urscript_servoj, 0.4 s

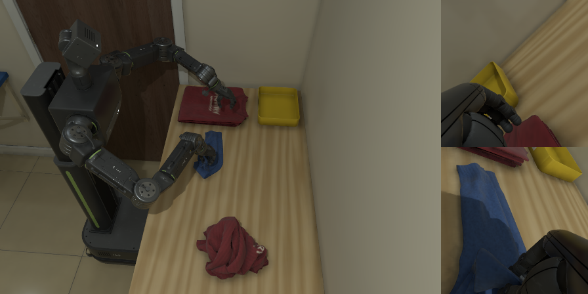R joints 62 28 -78 100 52 -68 30, 501 -13 49, -12 -11 -99, 74 65 -16, 1, tips 14 31 105, 18 44 106, 5 44 105, -11 39 102, -23 40 91. L joints 70 59 -74 104 52 -65 50, 576 264 133, 0 0 -100, -100 0 0, 37, tips 13 -15 104, 17 -64 105, 3 -64 105, -10 -64 103, -23 -67 91. Torso joints 706. Base. Camera 641 -968 1265, -5 65 -76, 100 8 1
servoj([1.0857, 0.4869, -1.3543, 1.7402, 0.9121, -1.1926, 0.5201]) # right
rq_move(252) # right
set_thumb([0.014, 0.031, 0.105]) # right
set_index([0.018, 0.044, 0.106]) # right
set_middle([0.005, 0.044, 0.105]) # right
set_ring([-0.011, 0.039, 0.102]) # right
set_little([-0.023, 0.040, 0.091]) # right
servoj([1.2192, 1.0224, -1.2926, 1.8171, 0.9079, -1.1345, 0.8684]) # left
rq_move(138) # left
set_thumb([0.013, -0.015, 0.104]) # left
set_index([0.017, -0.064, 0.105]) # left
set_middle([0.003, -0.064, 0.105]) # left
set_ring([-0.010, -0.064, 0.103]) # left
set_little([-0.023, -0.067, 0.091]) # left
set_torso([0.706])
set_base([0.000, 0.000, 0.0000])

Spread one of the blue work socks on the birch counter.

servoj([1.0733, 0.4459, -1.3658, 1.6671, 0.9038, -1.1665, 0.4974]) # right
rq_move(255) # right
set_thumb([0.020, 0.074, 0.076]) # right
set_index([0.015, 0.018, 0.092]) # right
set_middle([0.004, 0.032, 0.098]) # right
set_middle([0.003, -0.065, 0.105]) # left
set_ring([-0.011, -0.065, 0.103]) # left
set_little([-0.023, -0.066, 0.092]) # left
